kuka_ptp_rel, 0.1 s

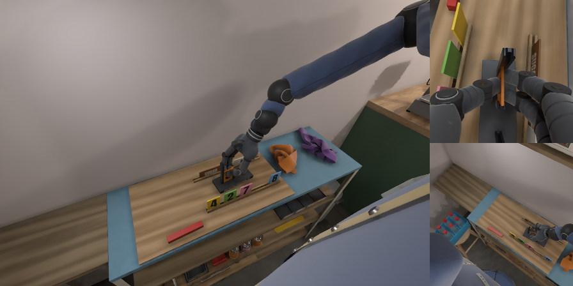R joints 88 45 -118 124 -36 -10 154, 570 -53 88, 3 50 -87, 100 7 7, 0, tips 0 -10 175, 15 10 177, -15 10 177. Torso joints 851. Camera 133 195 701, 68 -29 -68, -40 -91 -1

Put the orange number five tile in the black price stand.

PTP_REL {A1 -0.05, A2 0.00, A3 0.00, A4 -0.05, A5 0.03, A6 0.00, A7 -0.06}
GRIP(0.5)
SET_thumb({thumb_x 0.0, thumb_y -15.1, thumb_z 8.1})
SET_index({index_x 0.0, index_y 11.9, index_z 6.0})
SET_middle({middle_x 0.0, middle_y 12.4, middle_z 6.0})
